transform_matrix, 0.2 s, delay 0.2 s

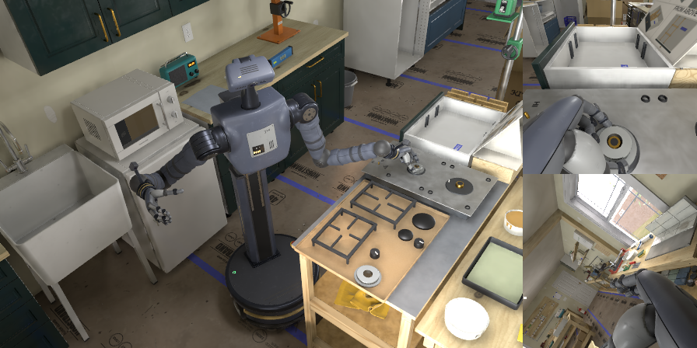R 327 -441 1259, 67 74 7, 74 -67 -1, 96, tips 15 -12 123, 21 106 124, 4 106 125, -13 107 122, -28 104 102. L 338 639 924, 49 36 -79, 58 -82 -1, 31, tips 16 -15 124, 15 -80 126, 6 -43 69, -10 -41 61, -21 -40 55. Base. Camera 1506 -578 2269, -72 29 -63, 45 89 -11
right matrix: -0.042 0.744 0.667 0.327 -0.058 -0.668 0.742 -0.441 0.997 -0.007 0.071 1.259; gripper: 0.096; thumb: 0.015 -0.012 0.123; index: 0.021 0.106 0.124; middle: 0.004 0.106 0.125; ring: -0.013 0.107 0.122; little: -0.028 0.104 0.102
left matrix: 0.650 0.578 0.494 0.338 0.451 -0.816 0.362 0.639 0.612 -0.012 -0.791 0.924; gripper: 0.031; thumb: 0.016 -0.015 0.124; index: 0.015 -0.080 0.126; middle: 0.006 -0.043 0.069; ring: -0.010 -0.041 0.061; little: -0.021 -0.040 0.055
base: 0.000 0.000 0.000

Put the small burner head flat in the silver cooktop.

right matrix: -0.042 0.744 0.667 0.328 -0.058 -0.668 0.742 -0.441 0.997 -0.007 0.071 1.260
left matrix: 0.650 0.579 0.492 0.338 0.454 -0.815 0.359 0.639 0.609 -0.010 -0.793 0.923; gripper: 0.044; thumb: 0.015 -0.006 0.125; index: 0.015 -0.087 0.125; middle: 0.006 -0.044 0.075; ring: -0.010 -0.040 0.065; little: -0.021 -0.039 0.058
